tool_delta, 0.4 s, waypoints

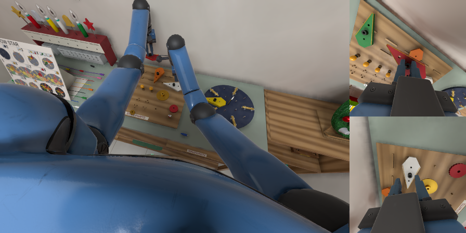R 14 543 546, 4 98 18, 5 18 -98, 38. L -155 501 702, 0 100 -1, 99 0 16, 16. Base. Camera 661, 0 89 45, 100 0 0

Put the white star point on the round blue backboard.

R475504540499499500500 L501497499500500501484 B500500500
